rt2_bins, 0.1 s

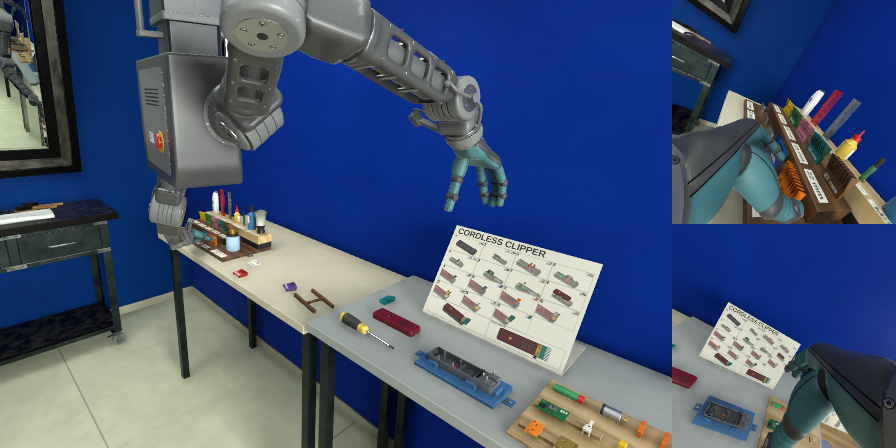R 392 -509 1341, 0 0 -100, 100 0 0, 96, tips 15 -12 123, 21 106 124, 4 106 125, -13 107 122. L 228 727 915, 91 15 -39, 17 -99 0, 38, tips 15 -10 125, 15 -83 126, 6 -44 74, -10 -40 66. Base. Camera -276 -1020 1534, 54 79 -30, 83 -55 3

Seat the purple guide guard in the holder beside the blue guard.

0 128 128 128 128 128 128 0 128 128 128 128 128 128 128 128 128 128 128 128 124 123 132 126 135 128 155 128 128 128 128 128 128 128 128 128 128 128 128 128 128 128
